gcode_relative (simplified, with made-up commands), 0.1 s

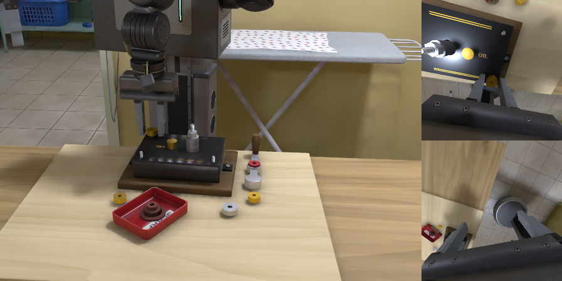R 457 -192 1137, 1 1 -100, -73 -68 -1, 110. L 477 118 961, 0 0 -100, 12 -99 0, 30. Base. Camera 1326 458 1390, -87 -22 -45, -25 97 1

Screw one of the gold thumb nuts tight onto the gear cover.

T2 G91 G1 X0.0 Y0.0 Z0.0 A0.0 B0.0 C0.9 S32.6
